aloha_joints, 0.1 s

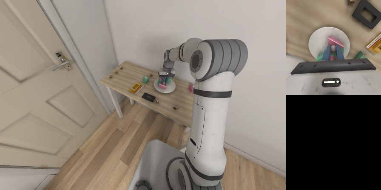R joints -29 33 90 0 57 -2, 568 284 879, 1 1 -100, -52 85 0, 18. Torso joints 383. Base. Camera -9 184 1408, 56 28 -78, 45 -89 0
[-0.510, 0.568, 1.573, 0.001, 0.988, -0.042, 0.17, 0.383, 0.000, 0.000, 0.000]

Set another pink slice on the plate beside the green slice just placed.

[-0.510, 0.569, 1.573, 0.001, 0.988, -0.042, 0.23, 0.383, 0.000, 0.000, 0.000]
